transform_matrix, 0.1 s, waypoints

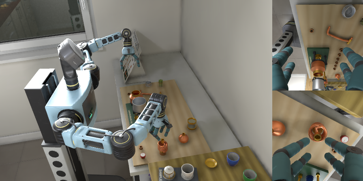R 469 -37 133, 0 0 -100, -76 -65 0, 29, tips 19 -23 131, 19 22 131, -19 23 131, -19 -22 131. L 253 530 221, 8 -33 -94, 97 23 0, 100, tips 18 59 131, 19 -58 131, -19 -58 131, -19 58 131. Base. Camera 521 -1026 1110, -13 81 -57, 99 10 -8
right matrix: 0.652 -0.758 0.002 0.469 -0.758 -0.652 -0.004 -0.037 0.004 0.001 -1.000 0.133; gripper: 0.029; thumb: 0.019 -0.023 0.131; index: 0.019 0.022 0.131; middle: -0.019 0.023 0.131; ring: -0.019 -0.022 0.131
left matrix: -0.219 0.973 0.077 0.253 0.913 0.232 -0.334 0.530 -0.343 -0.003 -0.939 0.221; gripper: 0.100; thumb: 0.018 0.059 0.131; index: 0.019 -0.058 0.131; middle: -0.019 -0.058 0.131; ring: -0.019 0.058 0.131
base: 0.000 0.000 0.000

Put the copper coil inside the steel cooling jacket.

right matrix: 0.652 -0.758 0.002 0.470 -0.758 -0.652 -0.004 -0.037 0.004 0.001 -1.000 0.121; index: 0.019 0.023 0.131; ring: -0.019 -0.021 0.131
left matrix: -0.219 0.973 0.077 0.253 0.913 0.232 -0.334 0.531 -0.343 -0.003 -0.939 0.221; thumb: 0.019 0.058 0.130; middle: -0.019 -0.059 0.131
